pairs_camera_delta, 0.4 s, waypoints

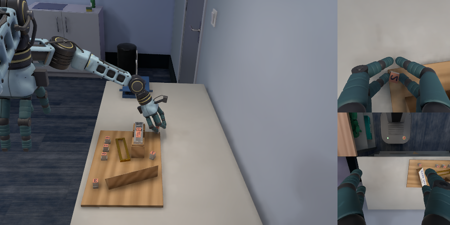R -291 25 580, -8 85 52, -8 -52 85, 112, tips 19 -66 131, 19 66 131, -19 66 131, -19 -66 131. L -36 60 1230, 43 79 43, -9 51 -85, 2, tips 19 11 129, 19 -8 128, -19 -15 130, -19 16 130. Camera 746, 8 -85 -52

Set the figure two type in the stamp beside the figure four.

R: position x=+0 y=+0 z=+0 | L: position x=-8 y=-47 z=-48 rotation rx=-0.9 ry=+19.8 rz=+8.5 grip=+10 thumb thumb_x=+0 thumb_y=+4 thumb_z=+2 index index_x=+0 index_y=-7 index_z=+3 middle middle_x=+0 middle_y=+0 middle_z=+1 ring ring_x=+0 ring_y=-2 ring_z=+1
